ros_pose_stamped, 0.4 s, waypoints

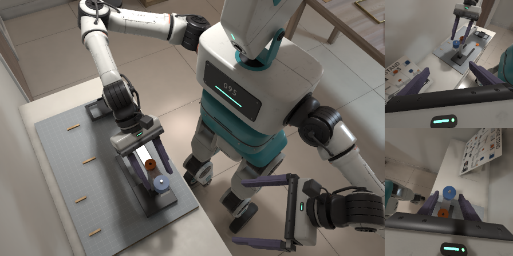R 428 10 282, 6 59 -80, 100 -9 0, 64. L 363 248 379, 37 -64 -67, -84 -54 5, 128. Base. Camera 642 301 1095, -41 -35 -84, -72 70 6
right_pose: {position: {x: 0.4285, y: 0.0105, z: 0.2824}, orientation: {x: -0.700, y: -0.641, z: -0.233, w: 0.210}}
right_gripper: {position: 0.0636}
left_pose: {position: {x: 0.3625, y: 0.2475, z: 0.3789}, orientation: {x: 0.807, y: -0.429, z: 0.344, w: 0.215}}
left_gripper: {position: 0.1280}
base: {forward: 0.0000, left: 0.0000, turn_left: 0.000}

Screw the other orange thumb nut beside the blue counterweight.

right_pose: {position: {x: 0.4126, y: -0.0553, z: 0.3654}, orientation: {x: -0.572, y: -0.780, z: -0.216, w: 0.132}}
right_gripper: {position: 0.0536}
left_pose: {position: {x: 0.3624, y: 0.2473, z: 0.3791}, orientation: {x: 0.807, y: -0.429, z: 0.344, w: 0.215}}
